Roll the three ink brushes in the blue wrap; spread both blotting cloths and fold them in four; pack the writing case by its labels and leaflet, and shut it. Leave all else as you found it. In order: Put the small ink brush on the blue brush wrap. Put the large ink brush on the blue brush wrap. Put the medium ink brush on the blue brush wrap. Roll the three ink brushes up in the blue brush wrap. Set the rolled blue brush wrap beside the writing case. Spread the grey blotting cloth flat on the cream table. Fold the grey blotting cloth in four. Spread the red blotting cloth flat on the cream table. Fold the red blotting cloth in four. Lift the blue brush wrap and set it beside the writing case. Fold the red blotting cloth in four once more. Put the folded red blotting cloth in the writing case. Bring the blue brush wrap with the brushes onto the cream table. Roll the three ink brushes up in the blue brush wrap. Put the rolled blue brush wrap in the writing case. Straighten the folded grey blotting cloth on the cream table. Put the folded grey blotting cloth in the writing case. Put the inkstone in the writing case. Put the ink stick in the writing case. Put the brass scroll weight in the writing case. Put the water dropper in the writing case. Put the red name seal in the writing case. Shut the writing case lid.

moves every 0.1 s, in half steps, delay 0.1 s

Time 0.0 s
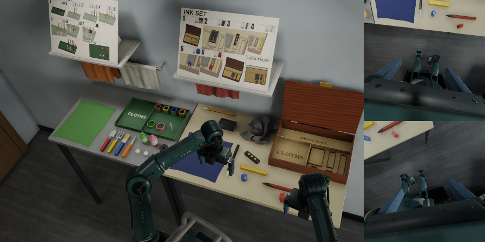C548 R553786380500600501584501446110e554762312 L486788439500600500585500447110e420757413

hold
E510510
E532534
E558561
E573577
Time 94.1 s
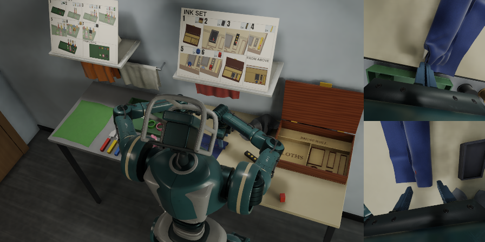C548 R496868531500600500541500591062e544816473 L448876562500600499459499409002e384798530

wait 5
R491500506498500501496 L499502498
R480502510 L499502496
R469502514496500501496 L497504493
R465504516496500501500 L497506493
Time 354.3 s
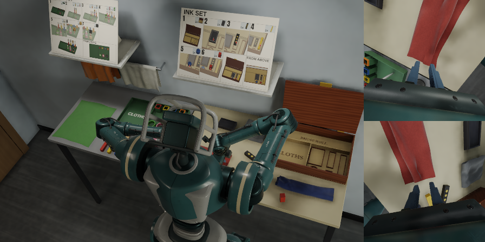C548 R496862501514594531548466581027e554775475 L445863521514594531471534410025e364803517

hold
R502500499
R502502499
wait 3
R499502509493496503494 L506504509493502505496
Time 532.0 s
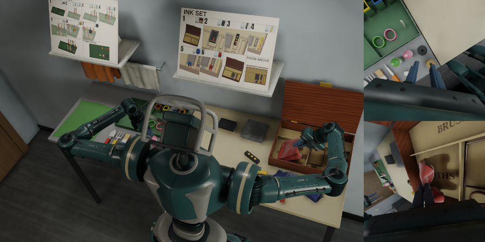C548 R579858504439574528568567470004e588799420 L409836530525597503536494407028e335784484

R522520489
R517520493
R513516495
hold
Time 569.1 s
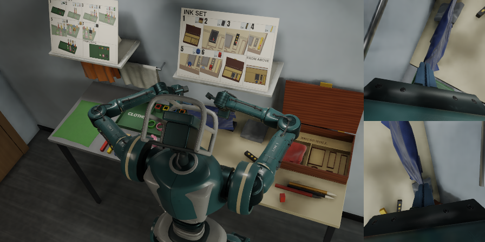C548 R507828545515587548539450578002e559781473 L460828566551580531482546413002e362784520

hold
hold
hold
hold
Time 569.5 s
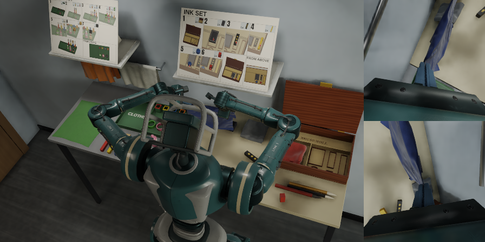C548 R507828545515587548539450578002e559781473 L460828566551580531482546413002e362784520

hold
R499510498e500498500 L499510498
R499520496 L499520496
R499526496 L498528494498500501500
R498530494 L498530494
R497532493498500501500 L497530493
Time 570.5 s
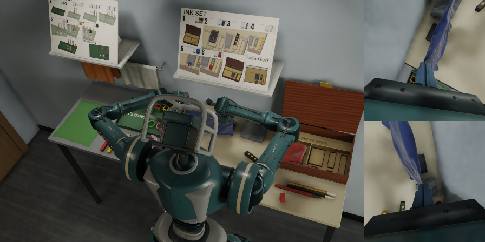C548 R505838542514588545539453579002e559786472 L459838563551581528480543412002e361787519

R488516468488498507500 L486516469487506505500
R485516467485498506500 L484516465485508506500
R482518466483500507500 L484518465484508508500
R482518466482500509500 L485520467484508508500
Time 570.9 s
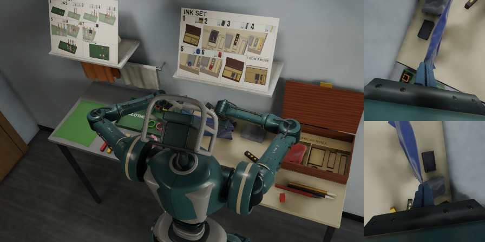C548 R503841536510592537540463583002e559788472 L456841556549585518475534409002e360787518

R485518467482498509500 L485520467484508508500
R488518468480498508500 L486518469481508507500
R486520469478498509500 L486518469480508508500
R486520469478498511500e496510501 L488520468478510511500
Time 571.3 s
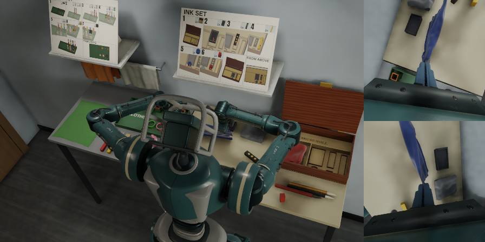C548 R500845529503597524542477588002e559791472 L453845549544590505468521408002e359788518

R486520469477498511500e498506501 L486520469478510511500
R488520468477498511500e496510501 L486520469478510511500
R486520469477498511500e497518499 L486520471478510511500
R486520471475498512500 L486522471477512511500
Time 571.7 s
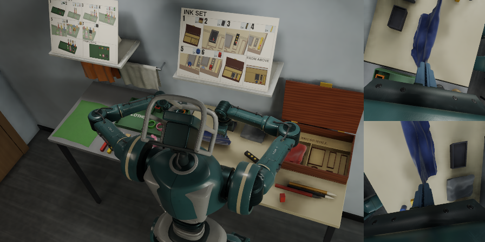C548 R497849522495600507541495591002e559793472 L450849543537592488461504408002e362789519

R487520473473498513500 L488522470474512510500
R486522471473498513500 L486522471474512510500e520506514
R486522471471498514500 L486522471475512512500e523506515
R487522473471498514500 L487520473475514512500e525508516
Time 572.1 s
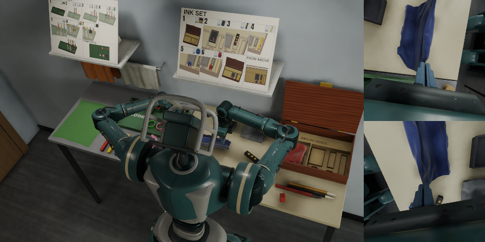C548 R493854515485598485539519590002e557798472 L446854536527590466453482414002e366791522

R488522475470498512500 L490520474473514513500e531510518
R488520475470496512500 L488520475473512513500
R490518474471496514500 L489520477473512513500
R490518474471498514500 L488520475473512513500
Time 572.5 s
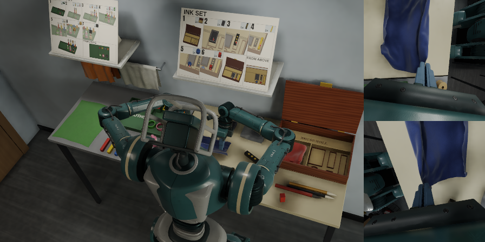C548 R491858511478592467535539585002e553803473 L444858531516585449448464423002e372793525

R489520477471498514500 L491518476473514513500
R489518478469498514500 L489518477473514513500
R489516478469498514500 L489516478473514513500
R493512481475498512500 L492514484477510511500
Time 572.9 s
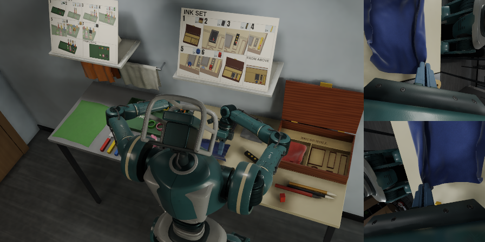C548 R489862506470580448529560574002e549809473 L442862526503574432445445437002e379798528

R494510485482498509500 L495510487482508509500
L497506493
hold
R498500501500500500500 L500500500500500500500
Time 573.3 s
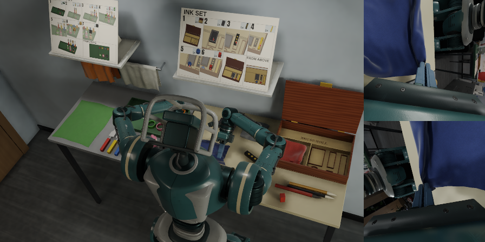C548 R488864503466572439525569568002e546812473 L441863524496566425446436446002e383800529

hold
R500500500 L500500500
hold
hold
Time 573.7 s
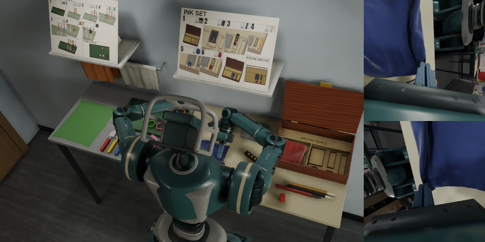C548 R488864503466572439525569568002e546812474 L441863524496566425446436446002e383800529

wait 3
R500504500498500501500 L500504500498500501500
R501510502496500501500 L501506502496502501500
R501512502494500502500 L501510502494502502500
R501512504 L501510504496502501500
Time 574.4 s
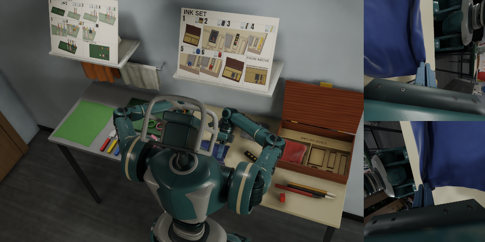C548 R488865503466571438525570567002e545813474 L441864524496565424446435447002e385801529

R502512506 L502510506
R504512509 L504510509
R507510512 L505510513502500499500
R508510516501500497500 L508508516
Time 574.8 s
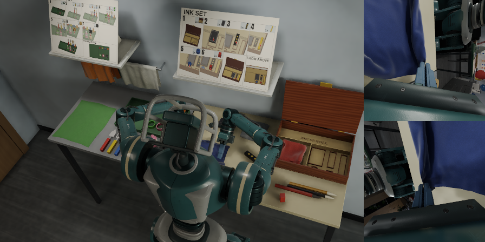C548 R489867505465570437524571566002e543813475 L442867526495564423446434449002e387802529

R507510517505500496500 L508508516504498499500
R507510517506500498500 L507510517506496498500
R505512513507500497500 L505514513507496497500
R504516511511500496500 L506516510511496496500e496492501
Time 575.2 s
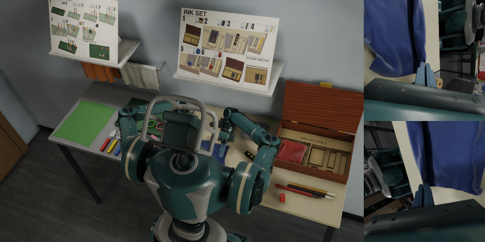C548 R490869508466572439525569568002e541813476 L443868529497566425446436446002e388803530

R506518509517502493500 L506518509515494494500e487492499
R505518507519502493500 L504518509516492492500
R502516506516502492500e517492495 L502516506514492492500
R500512506512502493500 L501512504510494494500
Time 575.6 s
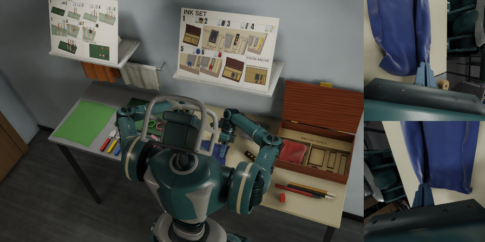C548 R491873510470580448529560575002e544812474 L444872531503573432445444437002e385802529

R501506504507500497500 L501506504507496497500
hold
L500500500
hold
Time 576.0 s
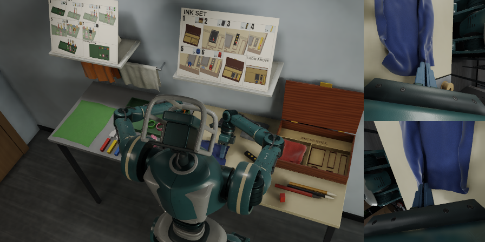C548 R491874510471583452530556577002e545812474 L444873531506576435446448434002e383802528

hold
hold
R498502494503502497500 L499500496504500500500
R496502491507502495500 L496502491506498500500
R495502487509500494500 L492502486510496498500
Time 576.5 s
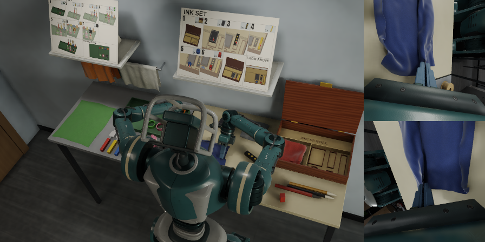C548 R491874510473584454532553578002e547812473 L444874530507578437446450432002e382801528

R492502486510500494500 L492504484513494499500
R492504484512500491500 L492504484514494499500
R493504481514502492500 L493502483514494497500
R493504481516502492500 L493502481515494494500
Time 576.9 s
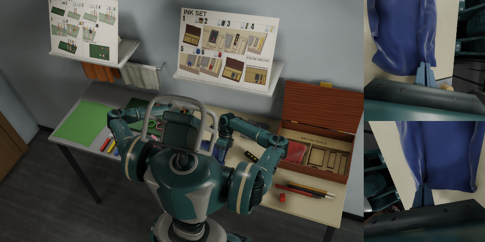C548 R489875506477589461535545582002e550811471 L442874527510583445448457426002e375799525

R493504481519502493500 L491504482516492492500
R490504480519500493500 L490506480518492491500
R489506478518500491500 L490506480518492491500
R491504482516500492500 L493504481517494493500
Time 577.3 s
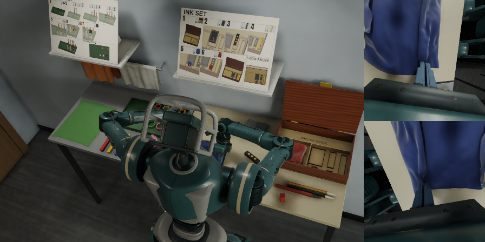C548 R487876502482595474537531587002e554810469 L441875523518589457451470418002e366798521

R495502487513502495500 L495502487513494495500
R497502493507502497500
L497500499
L500500500
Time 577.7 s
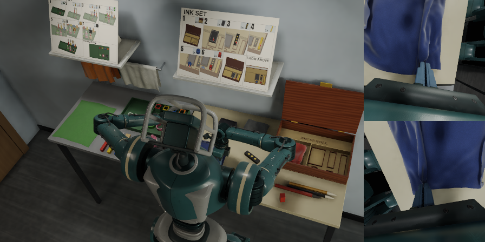C548 R487876500485597480539524589002e556810468 L440875521521590463452476415002e363797519

hold
hold
hold
hold
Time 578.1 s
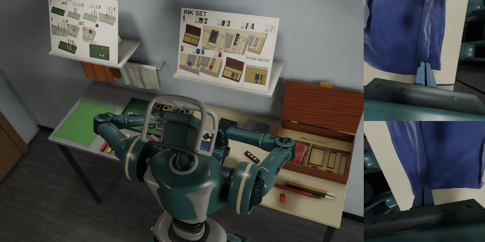C548 R487876500485597480539525589002e556810468 L440875521521590463452476415002e363797519

hold
L500500500502500499500
hold
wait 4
R502502499507500495500 L500504500510498505500
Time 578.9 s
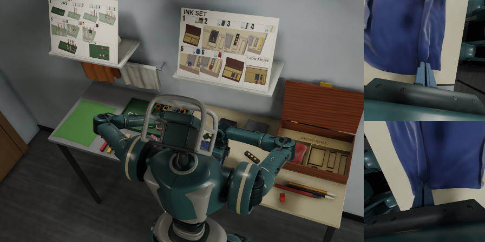C548 R487876500485597480539524589002e556810468 L440876521521591464452477415002e362797518

R502506499513500490500e501488504 L500508500519496510500
R500508500519500488500 L499508498527494513500
R500508500521500488500 L500508500531494514500
R500506500517500489500 L500508500528496511500
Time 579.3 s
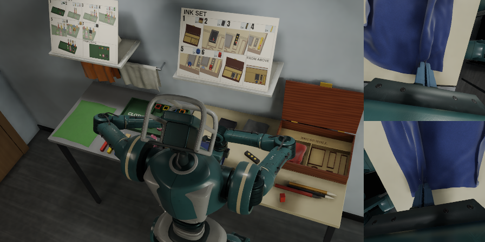C548 R487878500492599492540511591002e556808469 L440877521515597481457489411002e363796519

R500504500513502490504 L500506500521496509510
R500504500508502493500 L500504500513498506504
R501502502503500497507 L500502500508500503500
R501502502501500497500 L501502502505500502497
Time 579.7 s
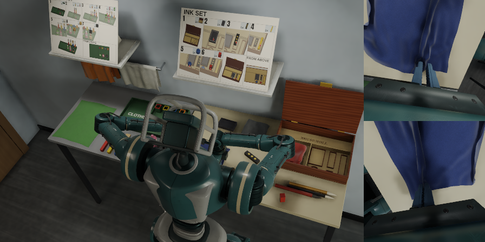C548 R487878500497600498541503591010e555808470 L440878521510599492458497409003e364797519

R501502504501500497510 L501502502503500501516
L501500504503500501500
R501502504501500497510 L501500504503500501515
R501502504 L501500504e504494505
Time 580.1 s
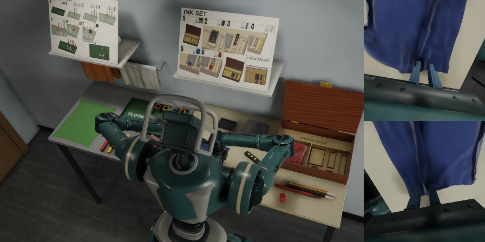C548 R487878501499600499541501591028e555808470 L440878522510599494458499409028e365797520

R502502506502500499508 L501500504500500500508
R504502505 L502500506502500499500
L504500505
R501502504
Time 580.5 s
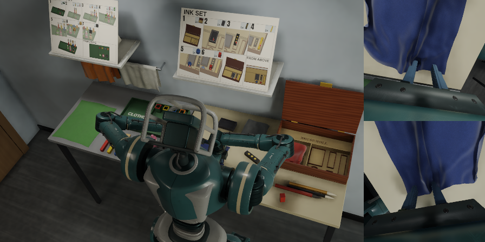C548 R487878502499600500541500591036e555808470 L440878523510599495458499409036e365796520

R501500504 L501498504
R505488502500500500503 L499486503
R506474500 L499472503501498502503
R510454498 L499456503
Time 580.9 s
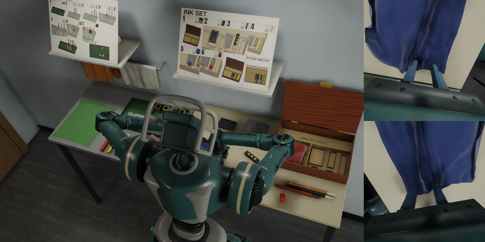C548 R488876502499600500541500591038e556806470 L441875523509599495459499409039e365795520

R511444496 L497446503500500500500
R511446496 L496448501
R509458496 L496458501
R506476498 L499476503
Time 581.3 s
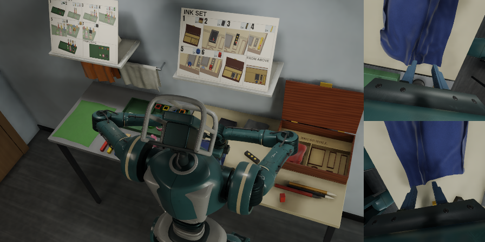C548 R490865501499600500542500591038e559801470 L440865524510599495459500409039e362791519

hold
L500500500
hold
R504500499500500500495 L500500500
R519496488e517488489 L501498508
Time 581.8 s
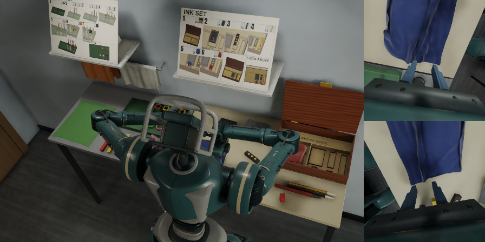C548 R491864501499600500541500591038e559801469 L440864524509599495459499409039e362791519

R538492477500500500491 L500494517499500498500
R554488468 L502492523499500496500
R565486462500500500493 L502490527499500496497
R571484457 L501488530499500496500
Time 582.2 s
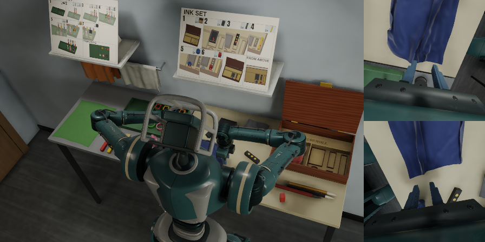C548 R499862496499600500541500591023e569798462 L440863527511599494459499409038e362790519

R572486455499500498495 L502488532
R571488455 L502490532499500496500
R567492457499500498495 L502492533499500496500
R565498457500500500500 L503494535499500496500
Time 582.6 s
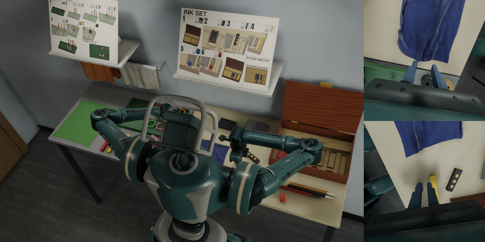C548 R514859487500600500542500591011e580795447 L440860534513599493459499409036e362790519

R563504458 L505496535499500496500
R563508458 L506496536499500496500
R563510458500500500490e527482421 L506496538499500496500
R559512460e521486423 L506496538499500496500
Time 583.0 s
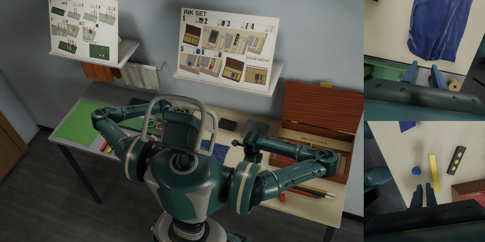C548 R527860478499600501541500591006e587792430 L441859542516598492459499409036e364790521

R555514464e515492430 L508498536499500496500e511496506
R543516468 L506498532e512496508
R535518475 L504498526499500498500e509494507
R526524483 L503500518
